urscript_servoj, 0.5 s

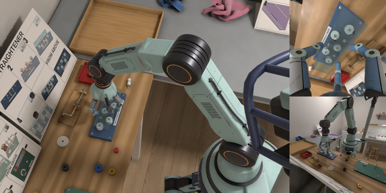R joints 29 22 102 8 46 -21, 413 -238 72, 2 1 -100, 97 -24 2, 69, tips 0 -49 146, 34 21 146, -33 20 146. Torso joints 209. Base. Camera 327 500 1242, -5 -55 -83, -100 2 4
servoj([0.5147, 0.3914, 1.7758, 0.1409, 0.8090, -0.3601])
rq_move(131)
set_thumb([0.000, -0.049, 0.146])
set_index([0.034, 0.021, 0.146])
set_middle([-0.033, 0.020, 0.146])
set_torso([0.209])
set_base([0.000, 0.000, 0.0000])

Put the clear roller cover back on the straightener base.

servoj([0.5158, 0.4034, 1.7777, 0.1342, 0.7982, -0.3589])
rq_move(159)
set_thumb([0.000, -0.035, 0.145])
set_index([0.029, 0.011, 0.144])
set_middle([-0.032, 0.012, 0.145])
